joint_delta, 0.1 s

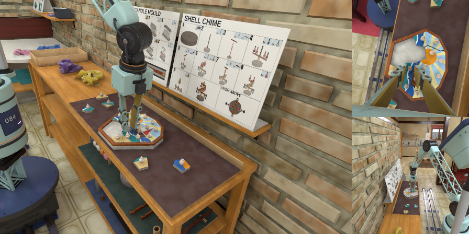R joints 13 42 100 6 46 -156, 761 -139 69, -12 11 -99, 67 74 0, 28. Torso joints 22. Base. Camera 975 -872 522, -4 88 -48, 99 8 7

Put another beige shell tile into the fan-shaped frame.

R503487489498523505500 B500500500
